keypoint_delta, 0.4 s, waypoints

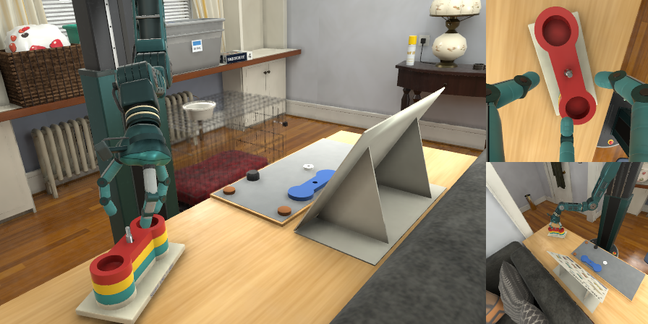R -210 351 636, -18 96 -20, -51 8 86, 77, tips 0 -47 152, 41 23 152, -40 23 152. Base. Camera 490, -2 38 92, 100 5 0

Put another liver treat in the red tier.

R522507582509467459454466394t500503500i498498500m503498500 B500500500
